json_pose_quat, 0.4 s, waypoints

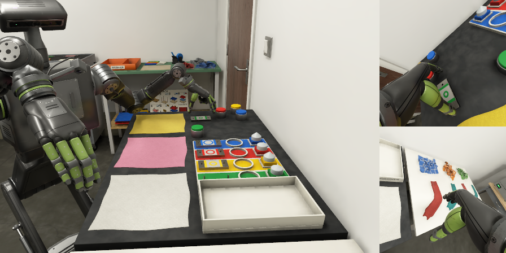R 527 -171 231, 0 0 -100, 100 0 0, 96, tips 15 -12 123, 21 106 124, 4 106 125, -13 107 122, -28 104 102. L 218 623 57, 1 1 -100, -77 -63 -1, 96, tips 15 12 123, 23 -106 124, 7 -106 126, -10 -40 66, -22 -39 59. Base. Camera 978 -369 494, -60 70 -38, 77 64 -2
{"right": {"position": [0.527, -0.171, 0.231], "rotation": [0.001, -0.707, -0.707, 0.001], "gripper": 0.096, "thumb": [0.015, -0.012, 0.123], "index": [0.021, 0.106, 0.124], "middle": [0.004, 0.106, 0.125], "ring": [-0.013, 0.107, 0.122], "little": [-0.028, 0.104, 0.102]}, "left": {"position": [0.218, 0.623, 0.057], "rotation": [0.007, -0.903, 0.429, -0.002], "gripper": 0.096, "thumb": [0.015, 0.012, 0.123], "index": [0.023, -0.106, 0.124], "middle": [0.007, -0.106, 0.126], "ring": [-0.010, -0.040, 0.066], "little": [-0.022, -0.039, 0.059]}, "base": [0.000, 0.000, 0.000]}

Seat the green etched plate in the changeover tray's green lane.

{"left": {"position": [0.200, 0.641, 0.044], "rotation": [0.005, -0.914, 0.406, 0.002], "thumb": [0.015, 0.013, 0.123], "index": [0.023, -0.106, 0.125], "middle": [0.006, -0.107, 0.125], "little": [-0.021, -0.039, 0.060]}}
